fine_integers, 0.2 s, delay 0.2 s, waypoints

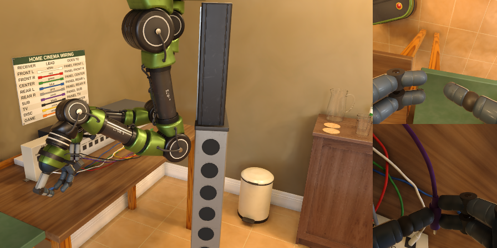R 470 -79 103, 9 12 -99, -33 94 8, 4, tips 0 -10 125, 12 12 130, -12 10 130. L 313 404 243, 12 -6 -99, 30 96 -2, 18, tips 0 18 129, 12 -17 131, -12 -17 131. Base. Camera -89 1141 726, 5 -94 -33, -100 -7 3
47000,-7860,10286,-5062,29873,1549,361,0,-967,12544,1151,1157,13029,-1152,1050,12988,31295,40428,24296,4493,29825,-597,1753,0,1783,12913,1151,-1680,13068,-1151,-1681,13068,0,0,0

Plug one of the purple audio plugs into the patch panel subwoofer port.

52670,-8533,11449,2194,30084,1125,0,0,-67,12044,1152,57,12429,-1152,50,12388,31284,40465,24278,4488,29818,-558,1773,0,1803,12922,1151,-1705,13082,-1151,-1705,13082,77,14,1
